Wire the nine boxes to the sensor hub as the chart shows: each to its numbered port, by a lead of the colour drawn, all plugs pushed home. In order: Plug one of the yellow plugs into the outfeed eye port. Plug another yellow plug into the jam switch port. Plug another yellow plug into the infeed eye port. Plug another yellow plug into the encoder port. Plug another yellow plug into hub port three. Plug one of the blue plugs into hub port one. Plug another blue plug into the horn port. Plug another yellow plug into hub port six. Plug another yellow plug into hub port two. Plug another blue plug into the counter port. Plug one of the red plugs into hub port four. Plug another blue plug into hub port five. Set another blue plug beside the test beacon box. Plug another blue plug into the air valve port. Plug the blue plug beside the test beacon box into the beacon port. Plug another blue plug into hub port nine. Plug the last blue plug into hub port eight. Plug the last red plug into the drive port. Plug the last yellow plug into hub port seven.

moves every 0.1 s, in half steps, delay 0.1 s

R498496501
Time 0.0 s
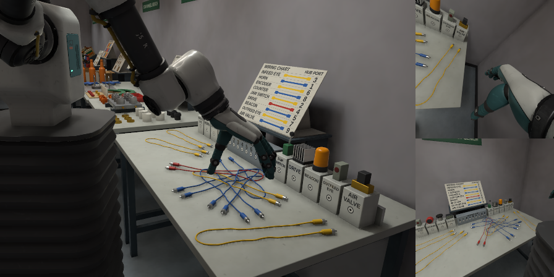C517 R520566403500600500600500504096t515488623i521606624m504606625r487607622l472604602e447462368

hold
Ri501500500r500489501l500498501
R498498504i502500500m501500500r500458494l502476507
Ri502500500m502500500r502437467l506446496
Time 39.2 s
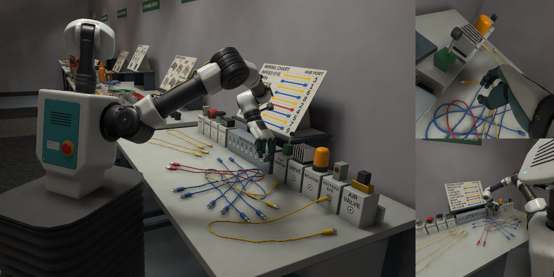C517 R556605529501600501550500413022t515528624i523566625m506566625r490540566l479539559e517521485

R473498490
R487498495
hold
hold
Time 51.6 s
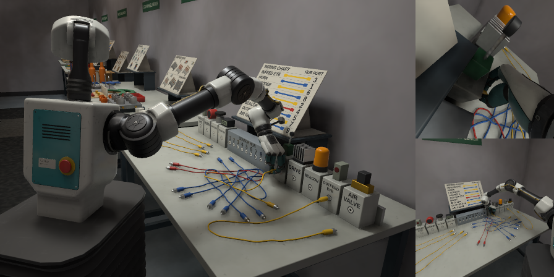C517 R571620536503600502544500410009t515532624i524556625m508556625r490543556l478542551e523534497

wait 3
Rt507527490
Rt504513496i498495498m498493496
R497496500t500499500i500501500m500501500
Rt500498500i500502500m500502500
Rt500496500i501504500m501504500
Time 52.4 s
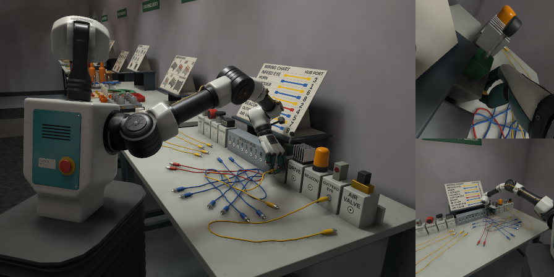C517 R571620536503600502544500410012t514530625i524557625m507557626r490543556l478542551e523534497

Rt501494500i500508500m500509500r500498502l500499502
Rt501496500r500499504l500499503
Rt501500500m499505500r500498507l501498506
Rt500502500l500500504
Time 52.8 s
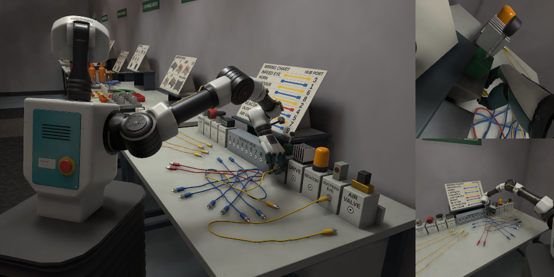C517 R571620536503600502544500410025t515525625i524565625m507566626r490542559l478540553e522534497

Rm499500500r500500504l500500502
R496496501t500501500i499500500r500500502l500500502
R496484501r500500502
R497468500
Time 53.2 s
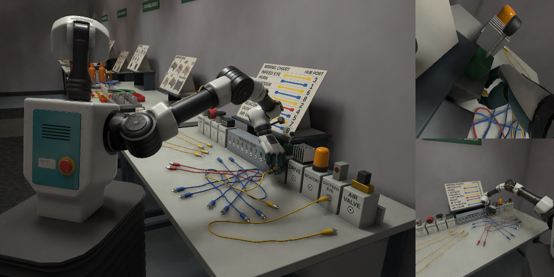C517 R571620536503600502544500410024t515527625i524566625m506566626r490541564l478540557e522534497

R476456490500506500500r500500502l501500501
R442454477500516500500r500499501
R431464478498534501500l500500501
R444480490498556501500
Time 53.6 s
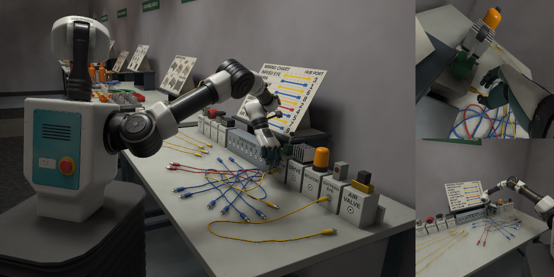C517 R564612534503600502537500407023t515527625i523566625m506566626r490540566l479540559e522529494

R463496504498568501500l500499501
R470502509500574503500
R470502509501576504500
R467500506501576504500
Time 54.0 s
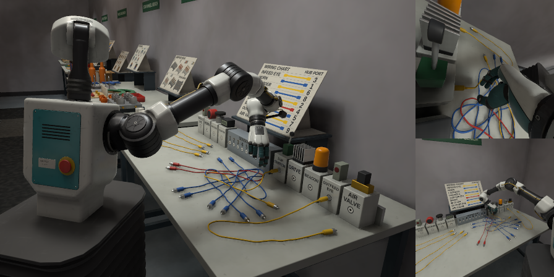C517 R556612535502600500490500400023t515527625i523566625m506566626r490540566l478539560e521531497

R467498506501574502500
R469498505501572502500
R475498506501562502500
R482500503501544502500
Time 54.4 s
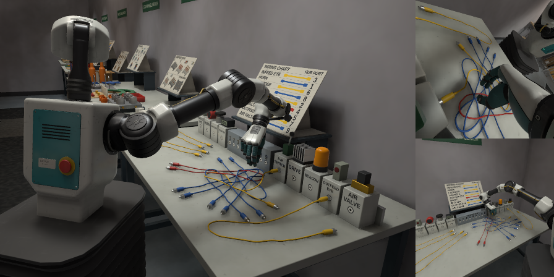C517 R550612536500600499442500418023t515527625i523566625m506566626r490540566l479539560e524537497

R487498502501524502500
hold
hold
hold
